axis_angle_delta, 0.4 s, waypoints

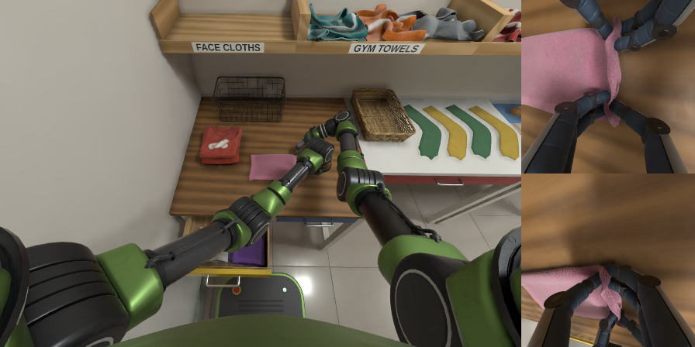R 684 -202 789, -13 31 -94, -16 -94 -29, 2, tips 0 -14 146, 12 5 147, -12 5 147. L 589 -195 790, 26 32 -91, -2 -94 -34, 0, tips 0 9 143, 12 -6 147, -12 -7 146. Base. Head 0 57. Camera 103 -2 1540, 54 0 -84, 0 -100 0

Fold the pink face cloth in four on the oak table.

right position: 0.0 1.0 3.0; rotation: -0.96 -0.27 0.01 4.1; gripper: 0.0; thumb: 0.0 3.2 -2.0; index: 0.0 -2.4 -1.4; middle: 0.0 -2.5 -1.5
left position: -0.1 0.9 2.7; rotation: -0.92 -0.19 -0.36 5.8; thumb: 0.0 -2.7 -1.6; index: 0.0 2.5 -1.4; middle: 0.0 2.4 -1.3
base: 0.0 0.0 0.0
head: 0.0 -0.1
